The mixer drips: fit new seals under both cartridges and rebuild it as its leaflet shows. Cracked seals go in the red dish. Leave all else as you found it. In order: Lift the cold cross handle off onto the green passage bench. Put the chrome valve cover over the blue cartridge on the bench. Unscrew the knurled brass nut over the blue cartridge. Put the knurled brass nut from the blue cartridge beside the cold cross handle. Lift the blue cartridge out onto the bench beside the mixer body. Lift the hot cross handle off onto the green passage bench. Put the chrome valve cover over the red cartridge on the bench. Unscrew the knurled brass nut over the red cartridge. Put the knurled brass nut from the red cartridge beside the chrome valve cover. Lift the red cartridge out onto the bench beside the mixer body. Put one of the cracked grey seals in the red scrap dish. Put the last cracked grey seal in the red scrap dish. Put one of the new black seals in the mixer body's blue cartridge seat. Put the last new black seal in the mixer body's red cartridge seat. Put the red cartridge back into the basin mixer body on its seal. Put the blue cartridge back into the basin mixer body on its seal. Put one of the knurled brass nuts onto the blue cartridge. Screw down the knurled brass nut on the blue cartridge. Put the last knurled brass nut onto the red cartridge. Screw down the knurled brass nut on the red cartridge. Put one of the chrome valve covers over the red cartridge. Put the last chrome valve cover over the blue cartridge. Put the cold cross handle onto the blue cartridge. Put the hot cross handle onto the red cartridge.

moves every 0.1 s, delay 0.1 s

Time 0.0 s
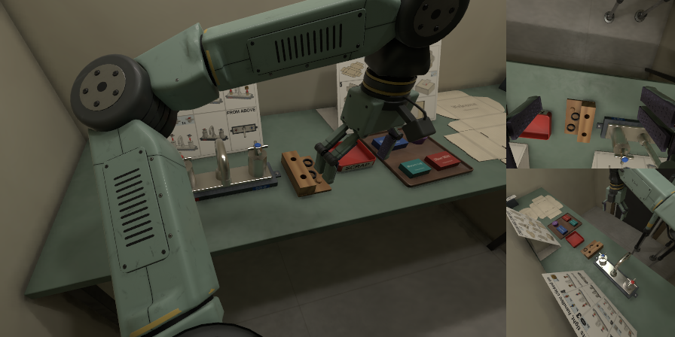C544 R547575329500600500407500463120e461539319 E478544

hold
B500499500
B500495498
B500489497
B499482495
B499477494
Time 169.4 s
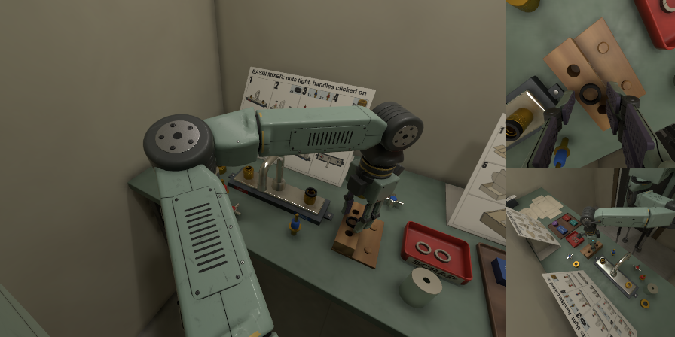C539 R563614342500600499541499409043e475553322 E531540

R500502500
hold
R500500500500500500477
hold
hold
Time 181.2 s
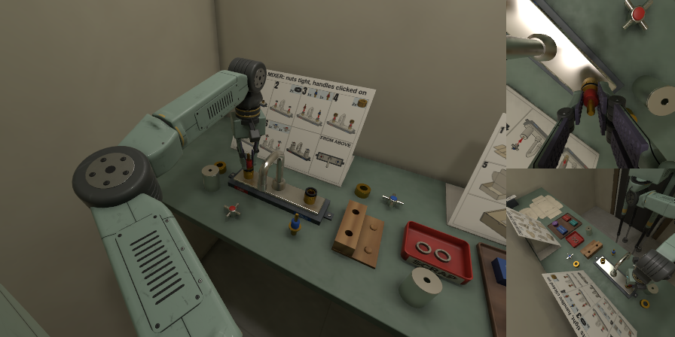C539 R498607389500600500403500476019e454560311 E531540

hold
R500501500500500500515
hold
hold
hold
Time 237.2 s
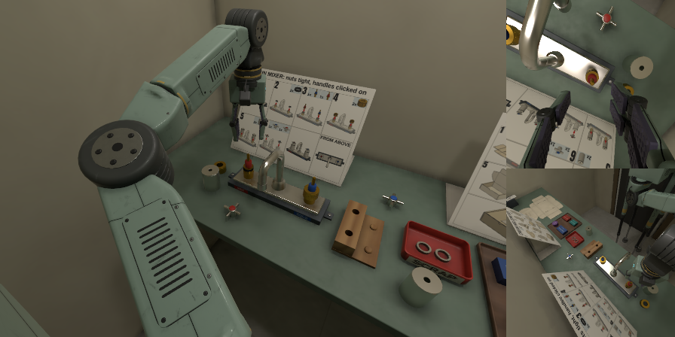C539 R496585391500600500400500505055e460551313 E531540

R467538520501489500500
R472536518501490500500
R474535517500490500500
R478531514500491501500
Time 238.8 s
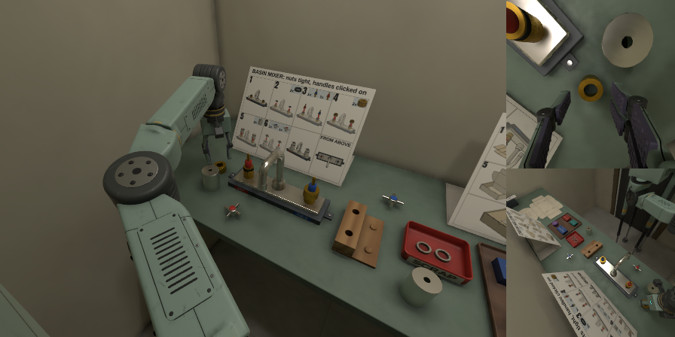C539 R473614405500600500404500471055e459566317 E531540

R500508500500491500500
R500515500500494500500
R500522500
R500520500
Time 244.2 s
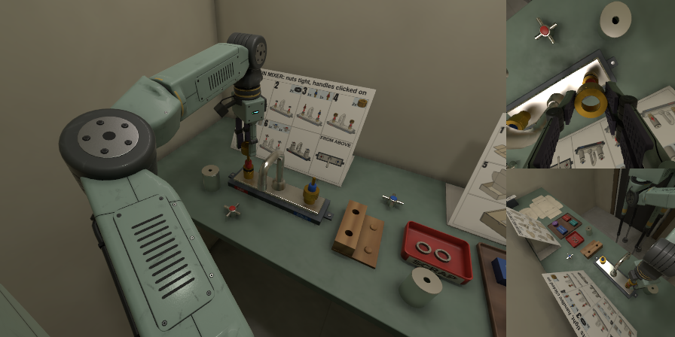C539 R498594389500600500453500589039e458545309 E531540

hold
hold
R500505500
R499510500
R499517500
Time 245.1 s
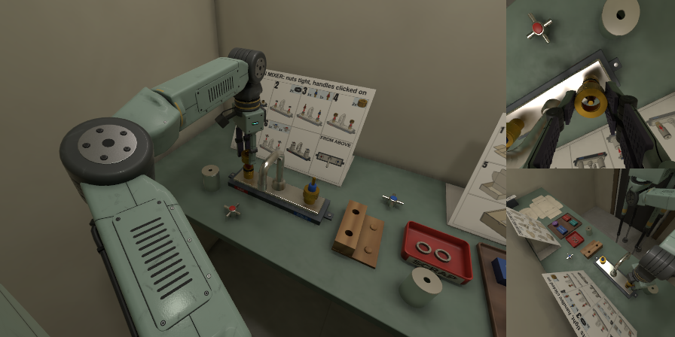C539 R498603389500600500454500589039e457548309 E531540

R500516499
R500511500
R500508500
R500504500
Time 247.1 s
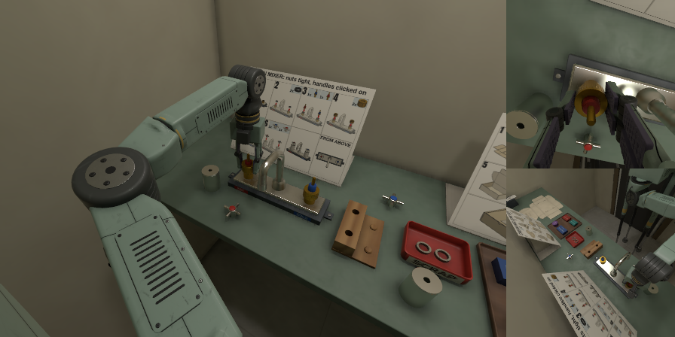C539 R498611390500600500592500462039e454560311 E531540

R500502498500557501500
R500502499499558501500
R500502499499557501500
R499502499500557501500
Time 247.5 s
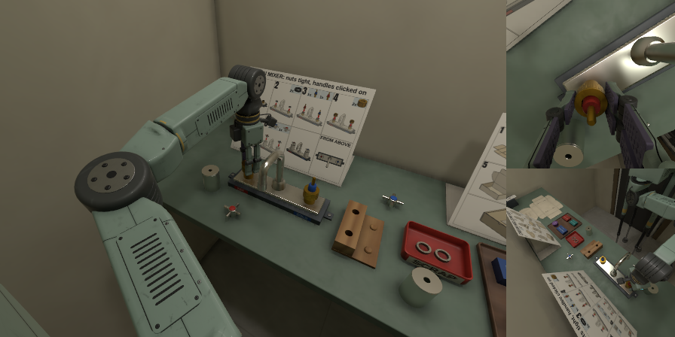C539 R498611390500600500536500407039e453563312 E531540

R499502499500558500500
R499502499500556500500
R499502499500558501500
R499502499500557501500
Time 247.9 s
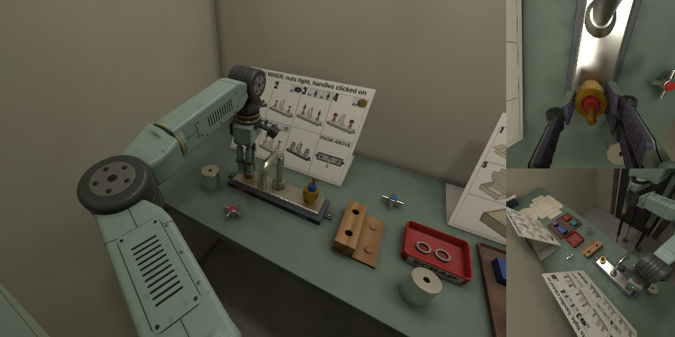C539 R498611390500600500457500410039e453564312 E531540

R499502499500557500500
R499502499500558500500
R499502499500558501500
R499502499500553500500
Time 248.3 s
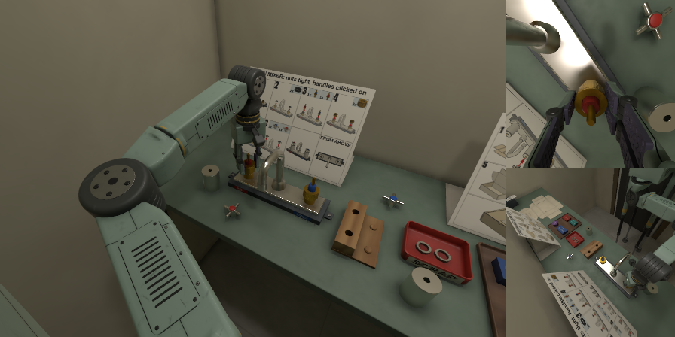C539 R498611389500600500405500470039e453566312 E531540

R499502500500536500500
hold
hold
hold
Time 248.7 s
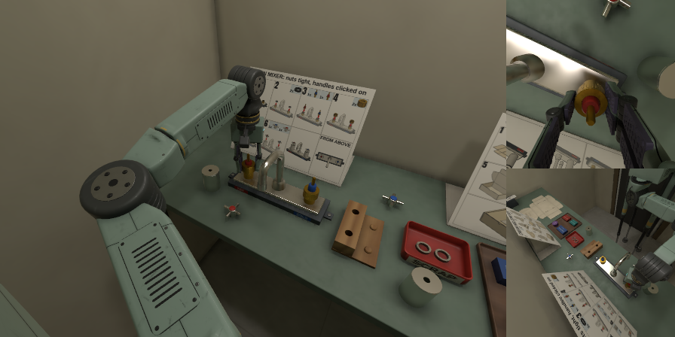C539 R498611389500600500401500510039e453567312 E531540

R500500500
hold
hold
hold
R500500500500500500515
R500500500500500500509
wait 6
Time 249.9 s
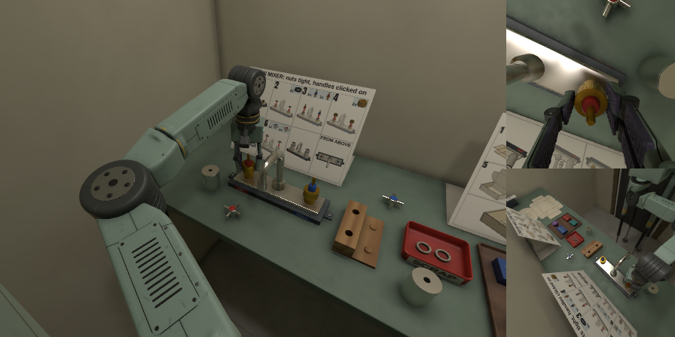C539 R498611389500600500401500510046e453567312 E531540

R500501500500492500500
R499501500500471500500
R499501500500453500500
R500500500500445500500
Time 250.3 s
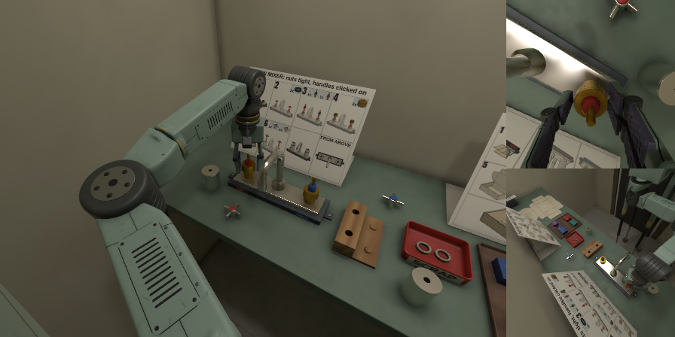C539 R498611389500600500400500493048e453567312 E531540

R500500500500443500500
R500500500500445500500
R500500500500443500500
R500500500500443500500
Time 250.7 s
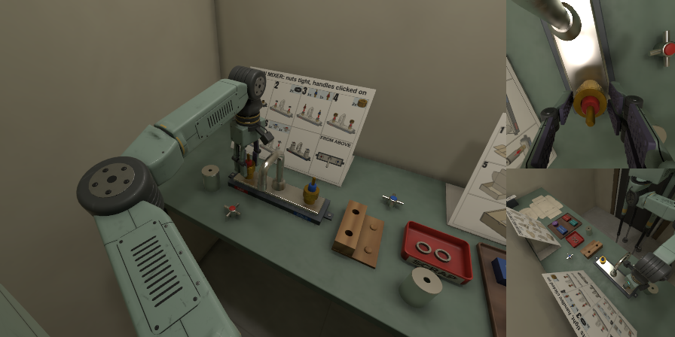C539 R498611389500600500435500424048e453565312 E531540

R500500500500444500500
R500500500500445500500
R500500500500443500500
R500500500500443500500
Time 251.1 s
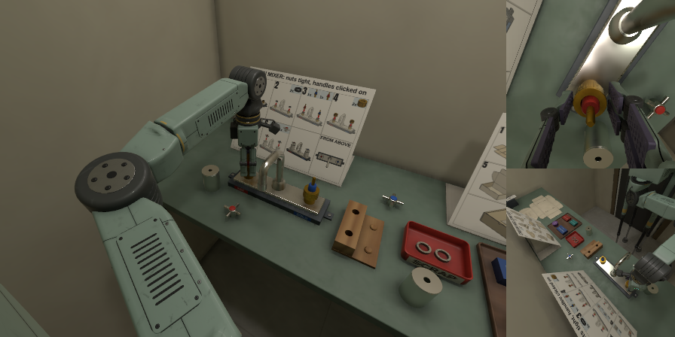C539 R498611389499600500511500401048e453562312 E531540

R500500500500443500500
R500500500500444500500
R500500500501443500500
R500500500501444500500
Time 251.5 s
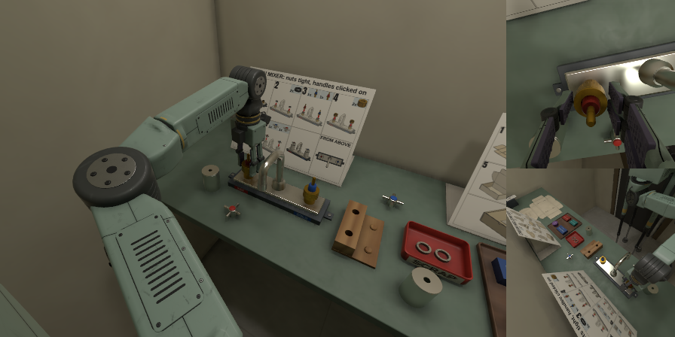C539 R498611389500600500580500439048e454560311 E531540

R500499499500443500500
R500499500500443499500e500496499
R500500500500444500500
R499501500500443500500
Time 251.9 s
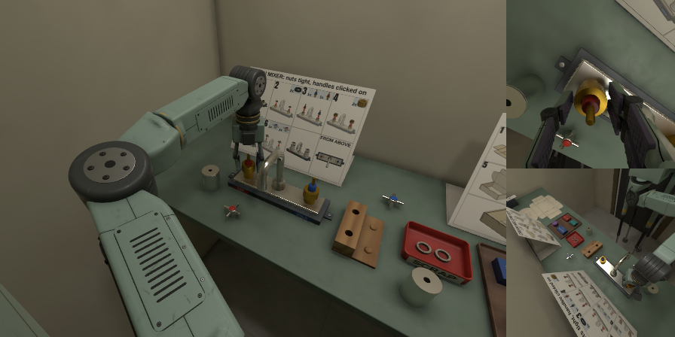C539 R498611389500600500599500515048e454557311 E531540

R500500500500444500500
R500499500500444500500
R500500500500444500500
R500500500500443500500
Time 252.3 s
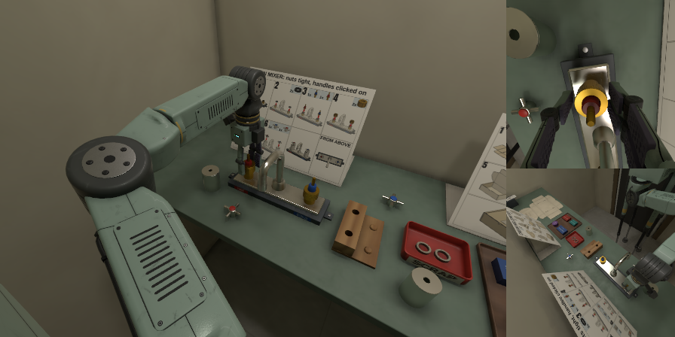C539 R498611389500600500557500582048e455554310 E531540

R500500500500444500500
R500499500500444500500
R500500500500453500500
R500500500500472500500
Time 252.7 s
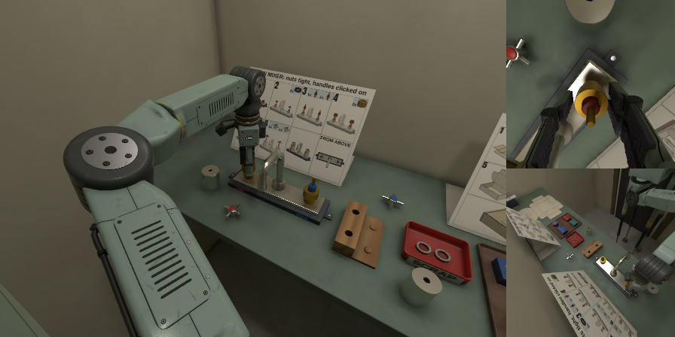C539 R497611389500600500479500598048e456550309 E531540

R500500500
hold
R500500500500501500477
hold
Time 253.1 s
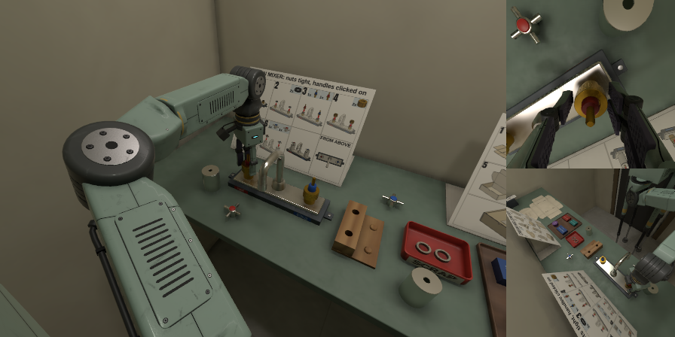C539 R498611389500600500456500590048e456549309 E531540

hold
hold
hold
hold
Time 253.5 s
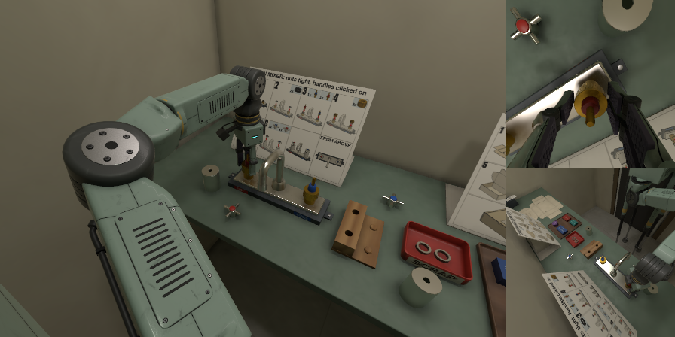C539 R497611389500600500456500590042e456549309 E531540

hold
hold
hold
hold
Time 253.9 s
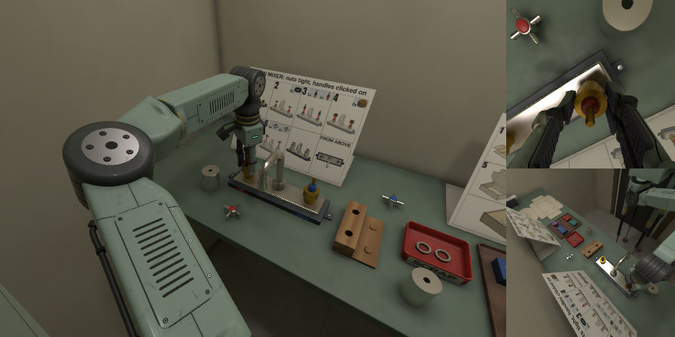C539 R497611389500600500456500590040e456549309 E531540

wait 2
R501500500500522500500
R501500500500545500500
R501500499500556500500
R501500499500558499500
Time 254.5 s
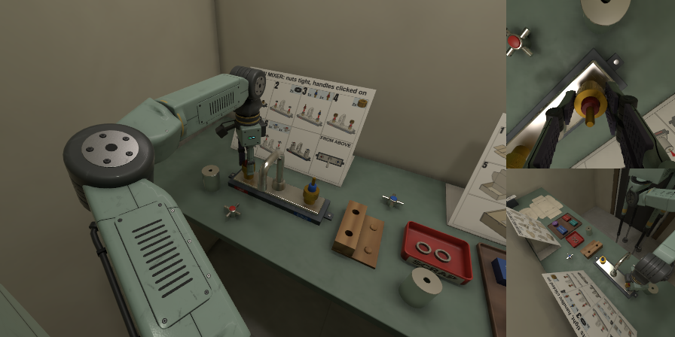C539 R498611389500600500484500599039e456550309 E531540

R501500499500558499500
R501500499500557500500
R501500499500558500500e497513502
R500500499499557500500
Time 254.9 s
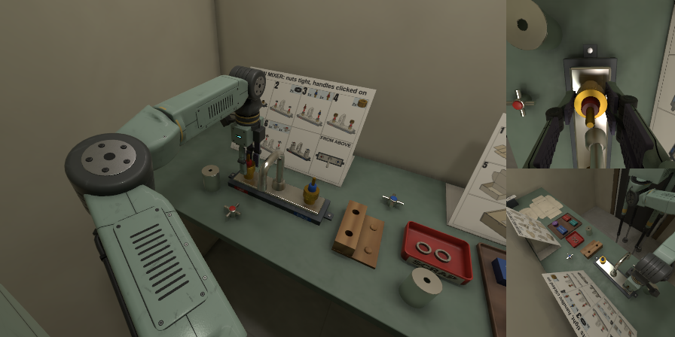C539 R498611389500600500562500579039e455554310 E531540

R500500498499557500500
R500500498499558500500
R500500498499558500500
R500500499499557500500
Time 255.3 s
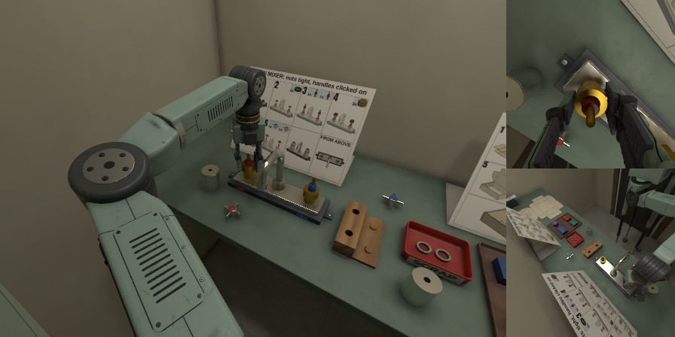C539 R498611389500600500600500509039e454558310 E531540

R500500499499556500500
R500500499499557500500
R500500499500557500500
R500500499500558500500
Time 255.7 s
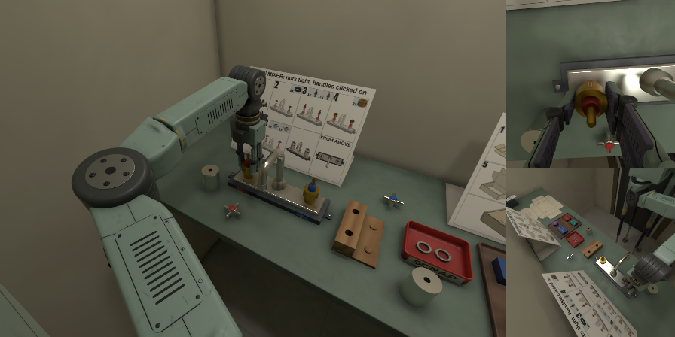C539 R498611390500600500575500434039e453561311 E531540

R500500499499557500500
R500500499500557501500
R499501499500557501500
R499501499500557501500
